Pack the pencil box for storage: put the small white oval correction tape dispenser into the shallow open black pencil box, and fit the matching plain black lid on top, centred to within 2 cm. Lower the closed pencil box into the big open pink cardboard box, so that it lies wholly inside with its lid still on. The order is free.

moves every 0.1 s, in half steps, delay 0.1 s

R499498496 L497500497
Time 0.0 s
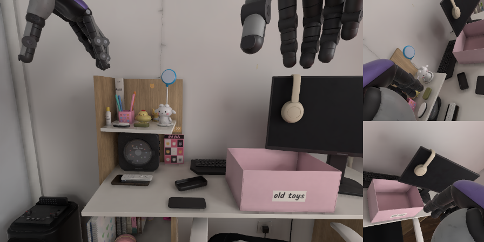C510 R536484327500600500572500570168t526482716i537682718m507683719r478684713l451681680e590434213 L413480388500600500429500430168t526518716i537318718m507317719r478316713l451319680e296486363

Li499500500m500503500
Li497500500m500534497r500518502l500504502
Li493500499m501577474r501572489l503539511
Li491500499m503594433r503603448l510593492
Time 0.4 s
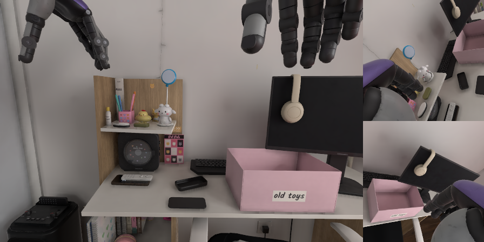C510 R536484326500600500571500570168t526482716i537682718m507683719r478684713l451681680e590434213 L413480388500600500429500430155t526519716i533318718m507357714r478344714l452330685e296486363

Lm503567425r504587407l513606444
Lm503528447r503540419l509567421
Lr502507457l502519438
Lm501502489l500499476
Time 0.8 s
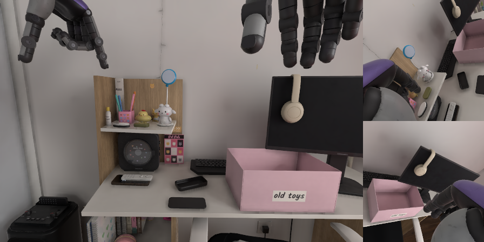C510 R536484326500600500571500570168t526482716i537682718m507683719r478684713l451681680e590434213 L413480388500600500429500430122t526519716i527318717m511424638r482430619l463434615e296485363

Lm500500492r501500497l500497492
Lt500499500i500504501l501498495
R502488484e506492487 L498500501t500491501i500516502
R509472462e508458456 L500506506t500488502i500518502
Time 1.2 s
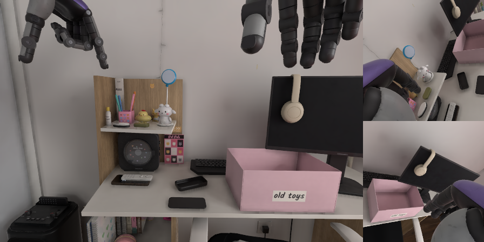C510 R536484326500600499571500570168t526481716i537682718m507683719r478684713l451681680e590432211 L413480388500600500429500430115t527516717i527324719m511424630r483430616l463431605e296486363

R515454445e511438431 L501510508t500484501i500515501
R518448437e516454431 L503510507t500487500i500512500
R518448437 L503508507t500490500i500512500
R519454439 L502510510t499489500i499511500
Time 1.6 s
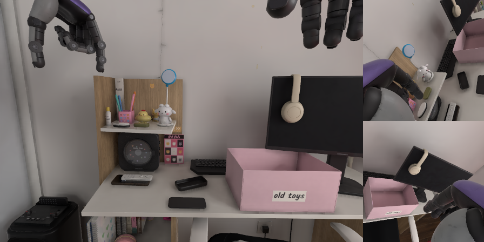C510 R540474313500600501571499570168t526481716i537682718m507683719r478684713l451681680e593420196 L414483391499600500429499430088t527498718i527344720m511424630r483430616l463431605e296487363

R517454441 L503510512t499488500i499512500
R514456443 L502510510t500489500i500512500
R510464455 L501508508t500490500i500511500
R506476467 L502510510t500490500i500512500
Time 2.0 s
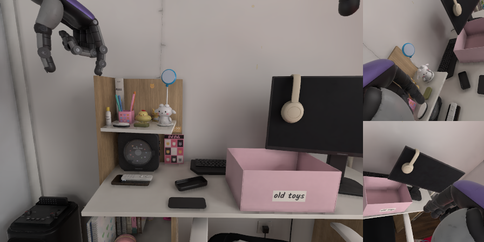C510 R544465302500600502571499570168t526481716i537682718m507683719r478684713l451681680e596418186 L415485393500600500429499430067t526485718i526359720m511424630r483430616l463431605e297489363

R503486481 L501508508t500490500i500512500
Lt500490500i500512500
Lt500490500i500513500
Lt500490500i500506500
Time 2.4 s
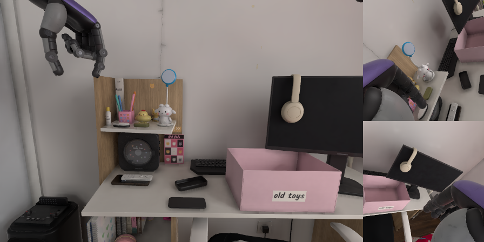C510 R545464300500600500571500570168t526481716i537682718m507683719r478684713l451681680e596417184 L416486395500600500429500430047t526472718i526374720m511424630r483430616l463431605e297490363

Lt500490500i500506500
Lt500489500
R497498497 Lt501500500
R496496495 L496498495t501492499i501511498m500500497r499499497l501500497
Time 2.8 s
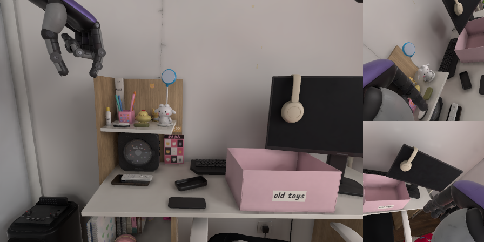C510 R545464300500600500571500570168t526481716i537682718m507683719r478684713l451681680e596417185 L416486395500600500429500430033t526461718i527378720m511424630r483430616l463431605e297490363

L495498493t500497500i499502500m500500501r499499500l501500499
Lt500488498i500508498m500500498r500499498l500500498
L499498496t500498500i499495500m500500502r500500501l500501501
Lr500500501
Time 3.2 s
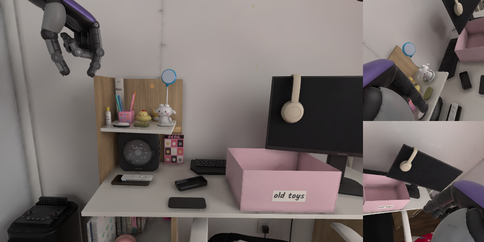C510 R545464300500600500571500570168t526481716i537682718m507683719r478684713l451681680e596417185 L415486394500600500429500430022t527453717i527385718m511424628r483429614l462431603e297491364

Li499495501
hold
L497500499
L498502501t500501500
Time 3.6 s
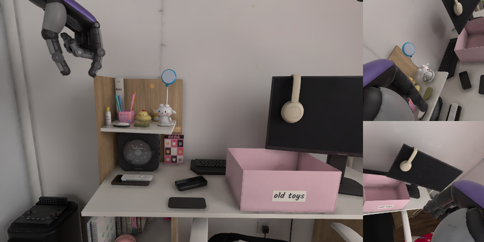C510 R545464300500600500571500570168t526481716i537682718m507683719r478684713l451681680e596417185 L415486395500600500429500430028t527456717i527380719m511424630r483430615l462432604e297490364

L496504501500498500500m499500500
L497506503
L497506503501498502500
L498508505i501500500
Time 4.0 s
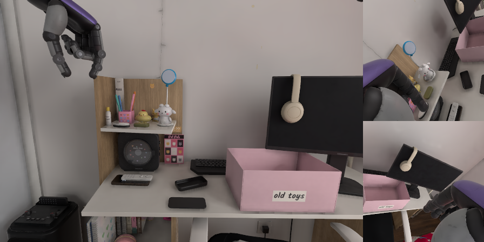C510 R545464300500600500571500570168t526481716i537682718m507683719r478684713l451681680e596417185 L415488396499600500430499429028t527456717i527380719m510424630r483430616l462432604e297491364

L499510507501498502500e497474499
L499514509e500480500
L499514509501498502500e498480501
L499518509501498502500
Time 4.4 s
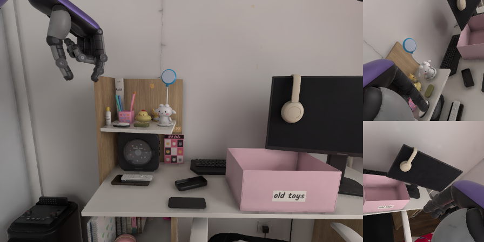C510 R544464300500600500571500570168t526481716i537682718m507683719r478684713l451681680e596417185 L416491398498600500431498428028t527457717i528380719m510424630r483430616l462432604e299493365

L498516512501496502500
L497522510500496504500m499500500e495468498
L498520512
L501522513501498504500e495472498
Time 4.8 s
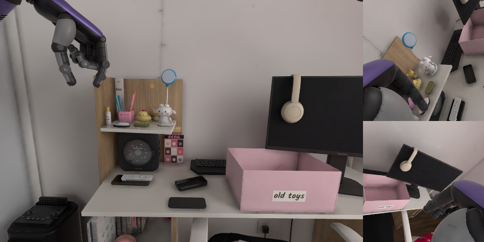C510 R545464300500600500571500570168t526481716i537682718m507683719r478684713l451681680e596417185 L416495402496600499433496426028t527457717i528380719m510424630r483430616l462432604e301497366

L501526513501498504500e492472497
L501526513504496505500e498474501
L501528513504496505500e504488505
L502528516503498503500m499500500e512498508
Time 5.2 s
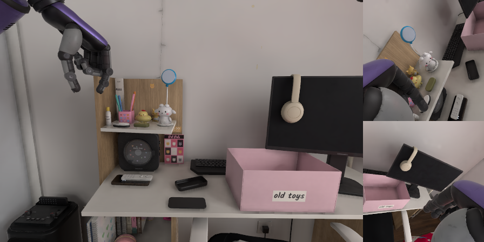C510 R545464300500600500571500570168t526481716i537682718m507683719r478684713l451681680e596417185 L417501405492600500435494424028t527457717i528380719m510424630r483430616l462432604e303498368

L500530515501498504500e515506511
L501532514502496506500i501500500e518500512
L502528516504496505500m499500500
L503528514504496505500m498500500e510490509
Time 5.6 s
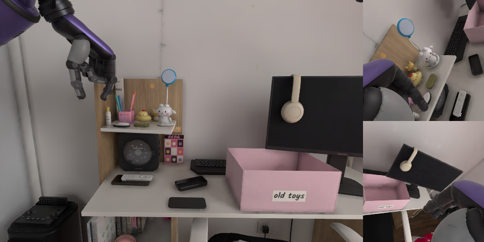C510 R545463300500600500571500570168t526481716i537682718m507683719r478684713l451681680e596416185 L418507410487599500437491422028t527457717i529380720m509424630r483430616l462432604e304497369

L506528515506498504500i501500500m499500500e507482508
L510526515505498502500e524502516
L514522514505498502500i501500500e541526527
L514524514507500501500i499500500m499500500e545534527
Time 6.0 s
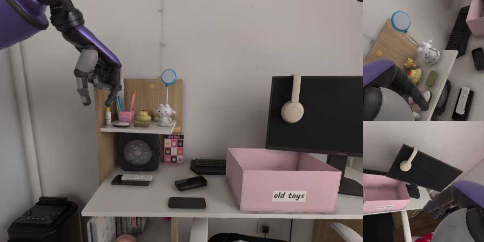C510 R545464300500600500571500570168t526481716i537682718m507683719r478684713l451681680e596417185 L421513413481598501440490421028t527457717i531380720m508424630r483430616l462432604e305493370

L514524514508500503500e545530527
L513526512507498506500e546528529
L516522513507498506500e546524529
L516520513507500506500i500499500e545520527
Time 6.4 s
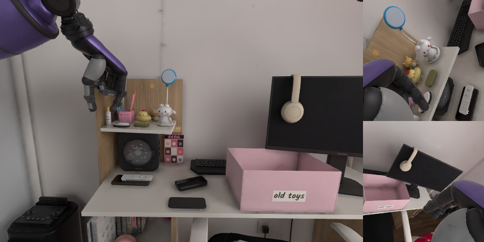C510 R545464300500600500571500570168t526481716i537682718m507683719r478684713l451681680e596417185 L424519417476597505441490420028t527457717i531380720m507424630r483430616l462432604e310495373

L514520514507500506500m499500500e547516526
L513520512509500507500e542514524
L515518511509500507500m499500500e549510526
L515514511509500507500i500501500m499500500e546508525
